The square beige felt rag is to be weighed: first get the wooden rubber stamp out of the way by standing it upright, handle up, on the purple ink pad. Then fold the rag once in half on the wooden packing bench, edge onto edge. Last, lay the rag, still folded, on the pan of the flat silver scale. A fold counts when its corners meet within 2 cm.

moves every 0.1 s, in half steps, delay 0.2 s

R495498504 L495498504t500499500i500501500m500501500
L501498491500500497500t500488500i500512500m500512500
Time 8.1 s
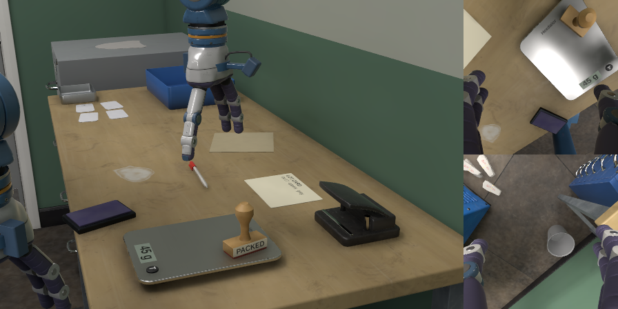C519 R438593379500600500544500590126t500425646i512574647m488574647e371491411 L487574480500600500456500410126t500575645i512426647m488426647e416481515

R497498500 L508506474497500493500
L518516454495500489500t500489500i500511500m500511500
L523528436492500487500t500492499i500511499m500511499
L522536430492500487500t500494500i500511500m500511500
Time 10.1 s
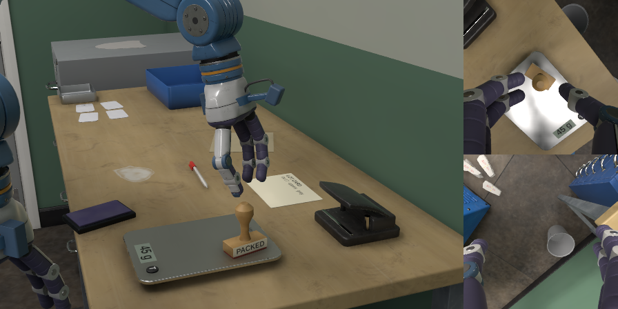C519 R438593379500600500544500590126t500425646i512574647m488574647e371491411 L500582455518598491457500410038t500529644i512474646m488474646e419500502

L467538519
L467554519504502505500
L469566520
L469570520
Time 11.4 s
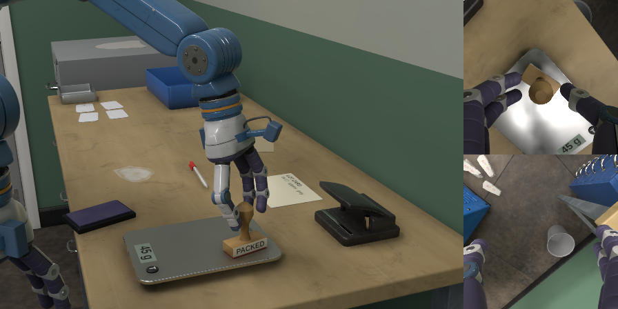C519 R438593379500600500544500590126t500425646i512574647m488574647e371491411 L500595455519598491456500410046t500532645i512469646m488469646e421505502

Lt500495500i500505500m500505500
Lt500495500i500505500m500505500
Lt500495500i500505500m500505500
Lt500495500i500505500m500505500
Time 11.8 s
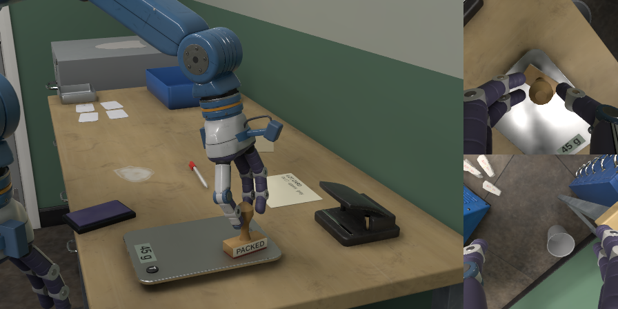C519 R438593379500600500544500590126t500425646i512574647m488574647e371491411 L500595455519598491456500410035t500527645i512475646m488475646e421505502

Lt500495500i500505500m500505500
Lt500495500i500505500m500505500
Lt500501500i500505500m500501500
Lt500501500i500505500m500499500
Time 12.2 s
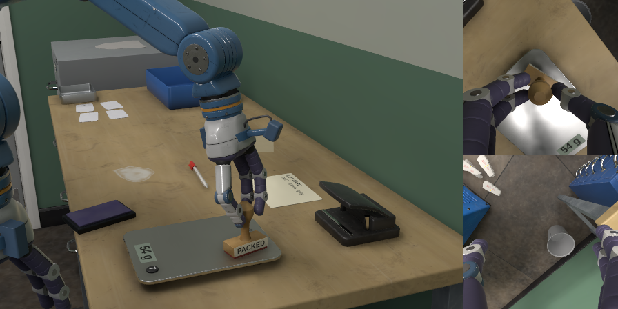C519 R438593379500600500544500590126t500425646i512574647m488574647e371491411 L500595455519598491456500410023t500521645i512480646m488480647e421505502

Li500502500
Lt500494498m500503499
Lt500493498m500504499
Lt500494499
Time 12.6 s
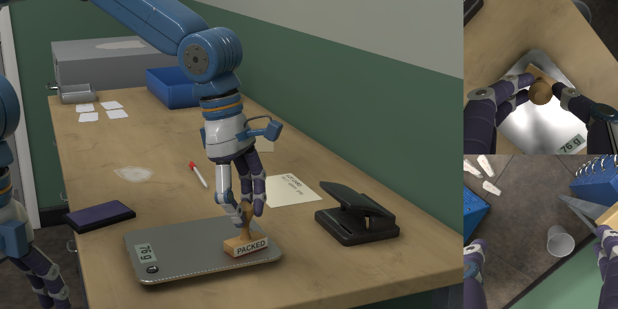C519 R438593379500600500544500590126t500425646i512574647m488574647e371491411 L500595455519598491456500410022t500522646i512484647m488480647e421505502

Lt500496499i500502499
hold
Lm500504499
hold
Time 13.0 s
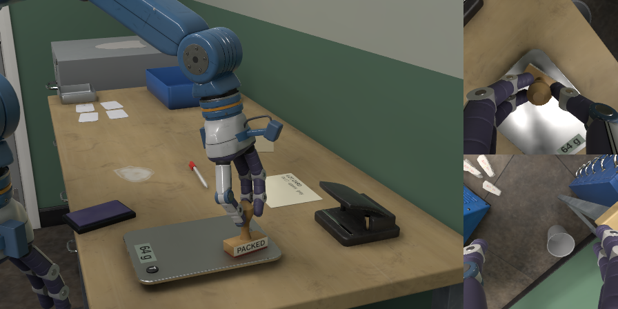C519 R438593379500600500544500590126t500425646i512574647m488574647e371491411 L500595455519598491456500410020t500519645i512483647m488481647e421505502

hold
hold
hold
hold
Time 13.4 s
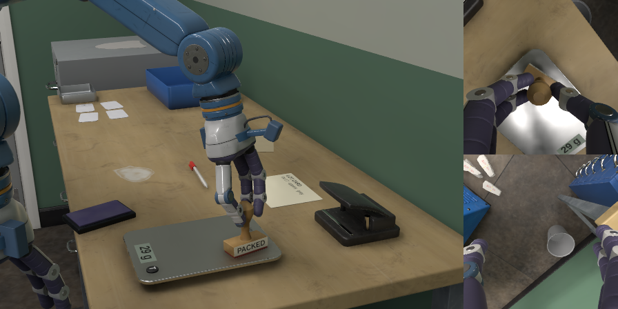C519 R438593379500600500544500590126t500425646i512574647m488574647e371491411 L500595455519598491456500410020t500519645i512484647m488481647e421505502

hold
hold
hold
hold
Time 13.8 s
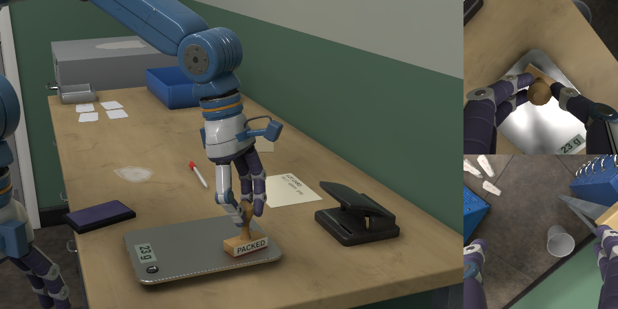C519 R438593379500600500544500590126t500425646i512574647m488574647e371491411 L500595455519598491456500410020t500519645i512484647m488481647e421505502

hold
L467500519504500505500
L465480519502500504500
L456470525500504503500
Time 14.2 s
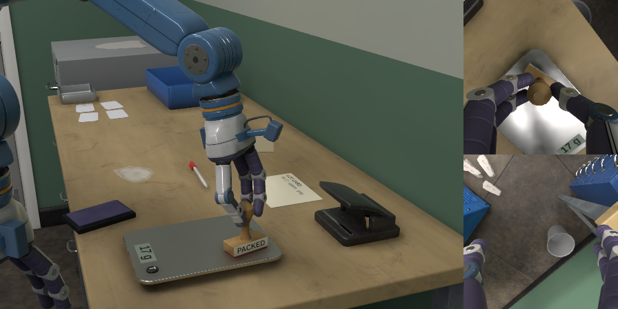C519 R438593379500600500544500590126t500425646i512574647m488574647e371491411 L500595455519598491456500410020t500519645i512484647m488481647e421505502

L443470533500506500500
L420486549502508501500
L405500558500510503500
L407500557499512502500i500503499
